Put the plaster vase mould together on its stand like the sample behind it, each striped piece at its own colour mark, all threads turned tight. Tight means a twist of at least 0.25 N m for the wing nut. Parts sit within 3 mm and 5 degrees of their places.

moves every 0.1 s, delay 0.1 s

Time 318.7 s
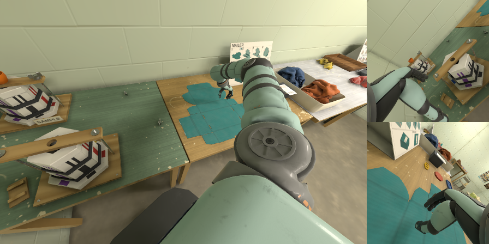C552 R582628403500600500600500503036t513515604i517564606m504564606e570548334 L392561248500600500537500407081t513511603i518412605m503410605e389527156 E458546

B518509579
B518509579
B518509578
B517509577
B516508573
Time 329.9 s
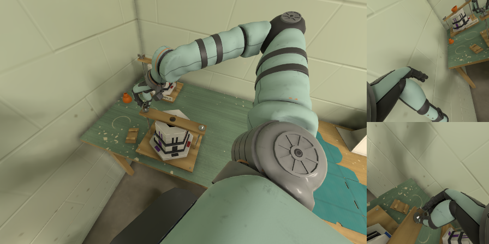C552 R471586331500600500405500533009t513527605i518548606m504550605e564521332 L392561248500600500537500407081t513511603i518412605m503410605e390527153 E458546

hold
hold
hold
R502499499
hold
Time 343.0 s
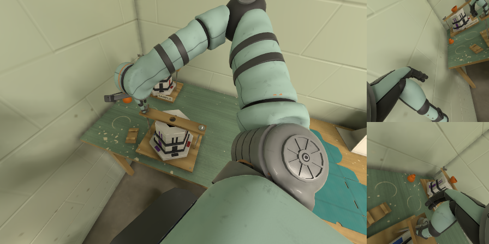C552 R468590335500600500482500598049t507507604i517568605m504568605e536515333 L392561248500600500537500407081t513511603i518412605m503410605e390527153 E458546

R496498506t509504501
R498498503t509506501
Rt510508501
Rt510511500
Rt510513500
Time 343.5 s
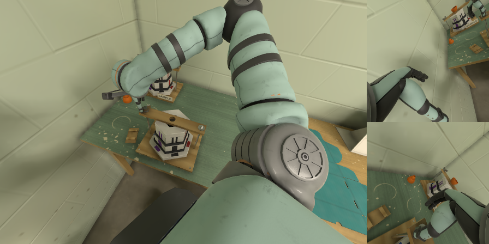C552 R466590337500600500482500598053t510502604i517568605m504568605e535515334 L392561249500600500537500407081t513511603i518412605m503410605e390527154 E458546

Rt509514500
Rt508515500
Rt508516500
R499499503t508516499
R498499505t508517499
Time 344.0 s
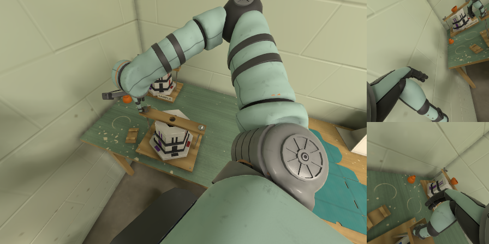C552 R466590337500600500482500598050t512505604i517568605m504568605e535515334 L391561249500600500537500407081t513511603i518412605m503410605e389527154 E458546

R498498506
R498498507t507518499
R498499508
R498499508501501500500t507520498
R499499509t507522498
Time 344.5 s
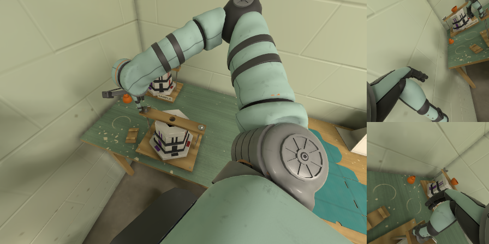C552 R465590339500600499482501598051t513504605i517568605m504568605e535516335 L391561249500600500537500407081t513511603i518412605m503410605e389527154 E458546

R499499509t507524497
R499499510t506526497
R500499511t506528497
R500499511t506530496
R500499511t505533496
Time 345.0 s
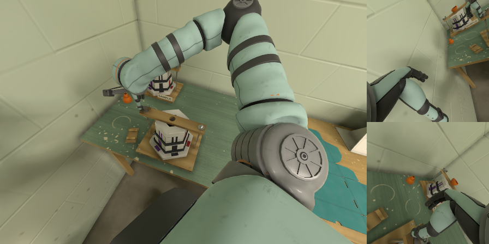C552 R465590341501600500482500598054t514501604i517568605m504568605e536517336 L391561249500600500537501407081t513511603i518412605m503410605e389527155 E458546

R501499511t504535495
R501499513t504537494
R501499514t503539493
R502499514t502540492
R500501502500500500500t500541492
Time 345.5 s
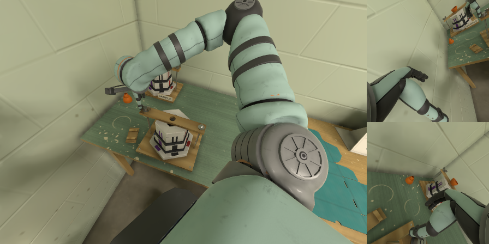C552 R465590343501600500482500598055t517500604i517568605m504568605e537517336 L391561249500600501537501407081t513511603i518412605m503410605e389527156 E458546

Rt498540492
Rt495504499
Rt495480505
Rt496475506
Rt498482503
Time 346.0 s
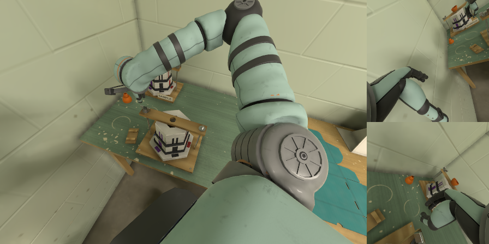C552 R466591342501600499482501598026t515529601i517568605m504568605e537517334 L392561248500600500537500407081t513511603i518412605m503410605e390527152 E458546

Rt499489501
R501499498t499487501
Rt500486501
R502498495t500486500
R502497493t500486500
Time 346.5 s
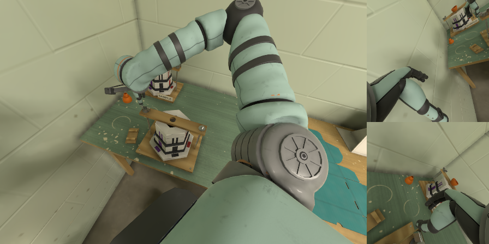C552 R466590342501600499482501598038t513517604i517568605m504568605e538517334 L392561248500600500537500407081t513511603i518412605m503410605e390526152 E458546

R502496491500500501500t499484499
R502495490t499482499
R502492489t499479499
R502486490501500500500t498476499
R502483491t499474499
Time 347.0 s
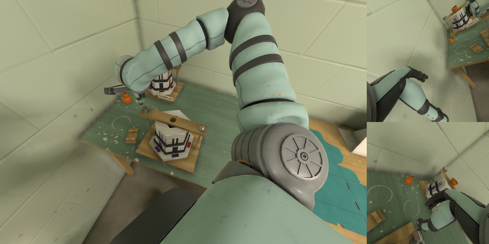C552 R466590341500600499483501598035t514521604i517568605m504568605e538516332 L392561248500600500537500407081t513511603i518412605m503410605e391526151 E458546

R501484493t501477498
R499488495t503478498
R499494498t504487499
R500498500t502508501
Rt500514502
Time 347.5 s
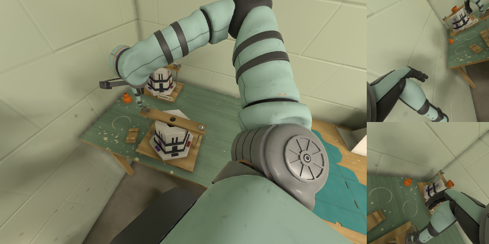C552 R466583340500600500482500598060t512495603i517568605m504568605e539513333 L392561248500600500537500407081t513511603i518412605m503410605e390527154 E458546

Rt500512501
Rt500507500
hold
hold
hold
hold
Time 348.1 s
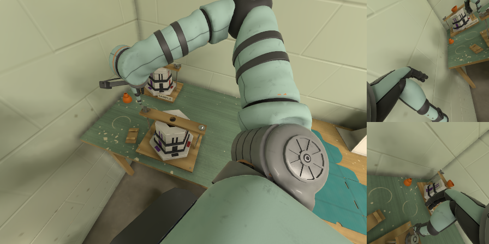C552 R466583340500600500483500598045t513510604i517568605m504568605e539513333 L392561248500600500537500407081t513511603i518412605m503410605e390527153 E458546

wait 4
R501498500
R501498499
R503499493
R505501487
R505506487
R503510491
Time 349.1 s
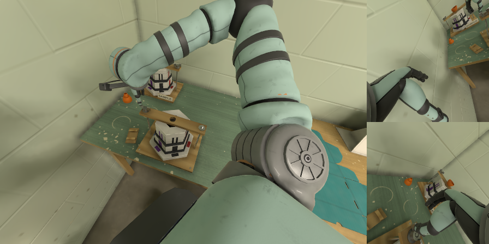C552 R467584337500600500483500598045t513510604i517568605m504568605e539512332 L392561248500600500537500407081t513511603i518412605m503410605e390527153 E458546

R502513496499500500500
R501513499
R497507504
R495501509
R498499512
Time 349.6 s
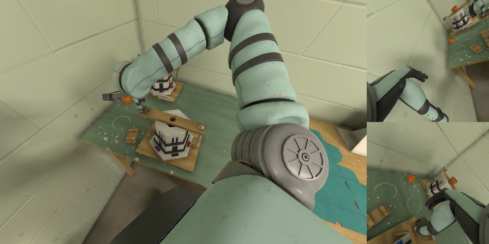C552 R467590336500600500483501598045t513510604i517568605m504568605e536515334 L392561248500600500537500407081t513511603i518412605m503410605e390527153 E458546

R501499512
R502498507
hold
Rt498507500
Rt497508500
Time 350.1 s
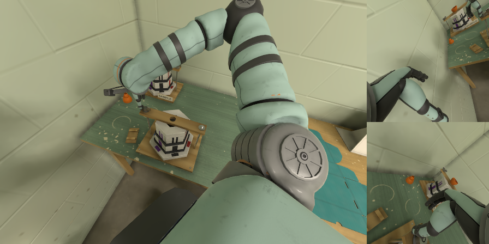C552 R466590340500600499483501598051t514505604i517568605m504568605e537516335 L392561248500600500537500407081t513511603i518412605m503410605e390527154 E458546

Rt497509500
Rt497510500
Rt497511500
R502499502t497512500
R503499503t497513500
R504499505t496514499
R505499506t496515499
R506499507t495516499
R506500508t494518498
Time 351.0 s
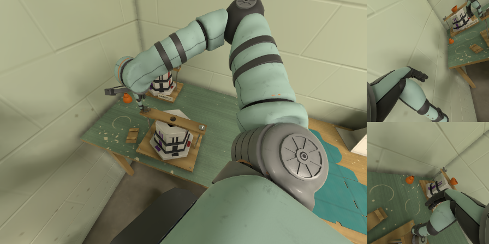C552 R467590341500600499483501598051t515505605i517568605m504568605e538517335 L392561249500600500537500407081t513511603i518412605m503410605e390527154 E458546

R506500508t492520498
R507499508t491522498
R507499509t490524497
R508500509t488526497
R509499509t486528496
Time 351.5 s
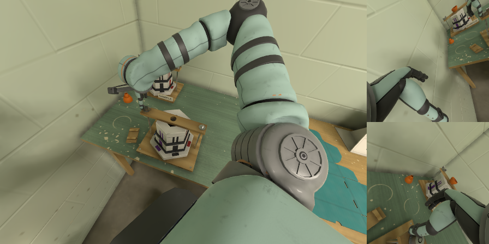C552 R468590343500600499483501599054t520501604i517568605m504568605e541517336 L392562249500600500537500407081t513511603i518412605m503410605e390527155 E458546

R509499510t486530496
R510500511t485532495
R503500502500500500500t484534495
Rt483536494
Rt482535492
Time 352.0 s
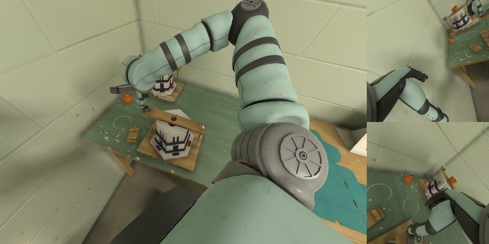C552 R469590343500600499484501599052t520503604i517568605m504568605e541517336 L392562249500600501537501407081t513511603i518412605m503410605e391527156 E458546

Rt482535491
Rt483536491
hold
Rt484536490
Rt485537490
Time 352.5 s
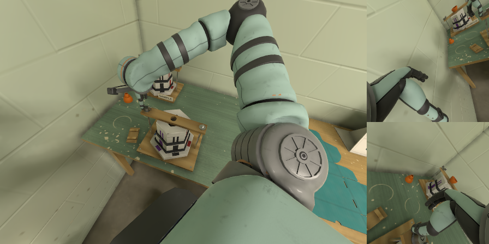C552 R468590342500600499484501599049t517506604i517568605m504568605e541517336 L392562249500600501537501407081t513511603i518412605m503410605e391527156 E458546

Rt485537489
R507499508t484538489
R506499505501498500500
R504499502502497500500
R504499500t484535488
R504497499t486533489
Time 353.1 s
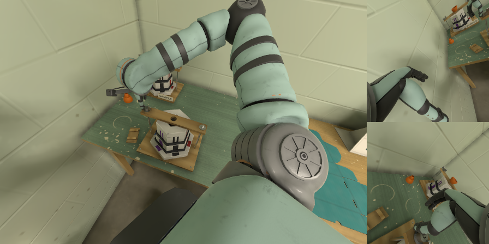C552 R467590340499600500483500599043t513512604i517568605m504568605e540517336 L392562249500600500537500407081t513511603i518412605m503410605e391527156 E458546

R505492501t487529489
R505486504t488526490
R505482505t489524491
R505483505t490523492
R505488506t491521493
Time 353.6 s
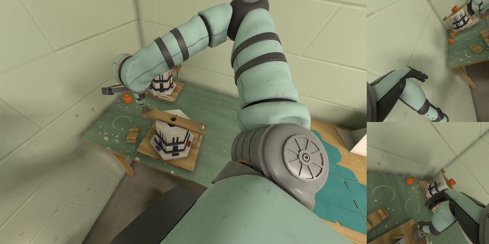C552 R467585338499600500483500599038t509518603i517568605m504568605e539514334 L392561249500600500537501407081t513511603i518412605m503410605e391527155 E458546

Rt498505499
Rt506482506
R499498497500499500500t508478506
R500498497t509483503
Rt506490501
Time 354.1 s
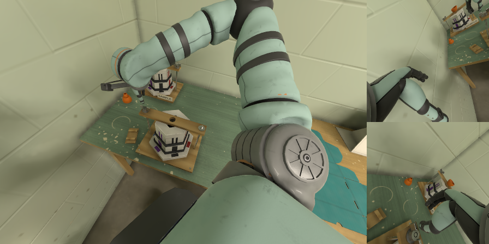C552 R467584338500600500482500598038t508517604i517568605m504568605e540513333 L392561248500600500537500407081t513511603i518412605m503410605e390527153 E458546

hold
hold
hold
hold
hold
hold
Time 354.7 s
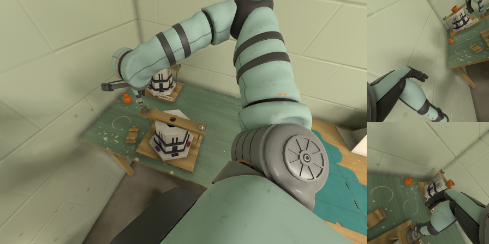C552 R467584338500600500482500598045t512510604i517568605m504568605e540513333 L392561248500600500537500407081t513511603i518412605m503410605e390527153 E458546

hold
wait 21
R505488501500493500500t500503500i500498500m500498500
R511478503500485500500t501503500i500499500m500499500
R525481508500477500500t501508500i500495500m500498500
R538488513500470500500t500501500i501500500m500499500
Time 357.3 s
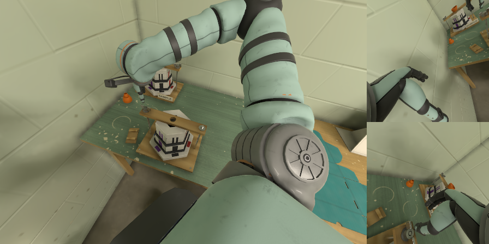C552 R469579339500600500471500596042t512512604i517567605m504567605e547513333 L392561248500600500537500407081t513511603i518412605m503410605e390527153 E458546

R542497515500466500500t500506500i500496500m500497500
R539505514500464499500t500499500i500499500
R532516511500463499500t500504500i500497500
R524525508499464500500t500498500i500501500
R516533505500464500500i500501500
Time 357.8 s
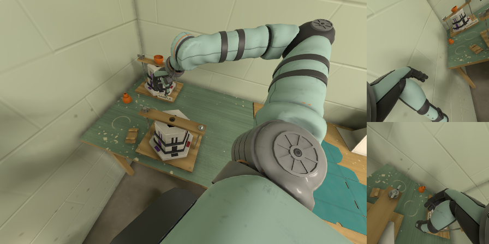C552 R489581346500600500419500559035t513517604i518563605m504564605e580522326 L392561248500600500537500407081t513511603i518412605m503410605e389527153 E458546

R510537503501465500500i500501500
R505536502501469500500
R502534500500474500500
R501528499500481500500
R501520499501487500500e489506508
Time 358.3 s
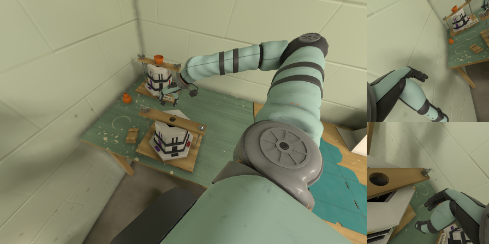C552 R494601348501600499400501503036t513515604i518564605m504564605e581529327 L392561248500600500537500407081t513511603i518412605m503410605e390527153 E458546

R500509499501493500500
R500501499
R501499498
hold
hold
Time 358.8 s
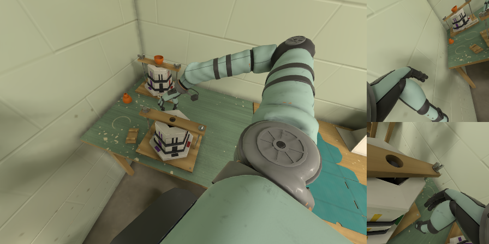C552 R494607348501600500400501491036t513515604i518564605m504564605e578530330 L392562248500600500537500407081t513511603i518412605m503410605e390527153 E458546

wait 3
B500500497
B500500488
B500500476
B500500465
B500500455
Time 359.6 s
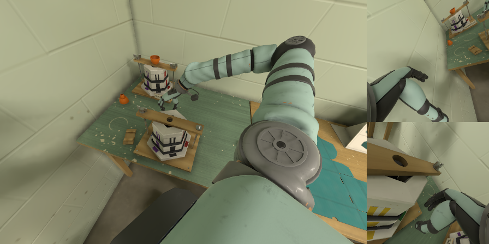C552 R494607348501600500400501491036t513515604i518564605m504564605e578530330 L392562249500600500537500407081t513511603i518412605m503410605e390527154 E458546

B500500446
B501500438
B501500432
B500500428
B500499425
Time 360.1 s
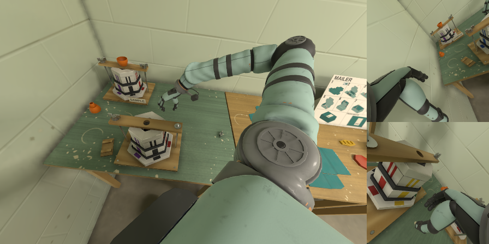C552 R494607348501600500400501491036t513515604i518564605m504564605e578530330 L392562249500600500537500407081t513511603i518412605m503410605e390527153 E458546

B501499424
B501500425
B500500427
B500500432
B500500438
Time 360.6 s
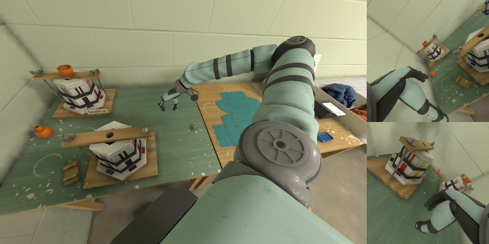C552 R494607348501600500400501491036t513515604i518564605m504564605e578530329 L392562248500600500537500407081t513511603i518412605m503410605e390527153 E458546

B500500445
B500500453
B500500463
B500500474
B500500485
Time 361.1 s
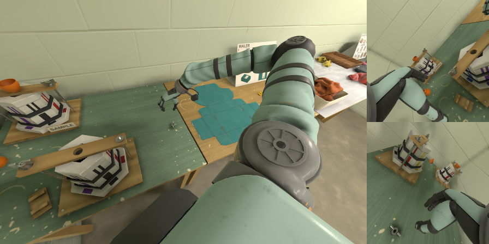C552 R494607348500600500400500491037t513515604i518564605m504564605e578530329 L392561248500600500537500407081t513511603i518412605m503410605e390527153 E458546

hold
hold
B500500500
hold
hold
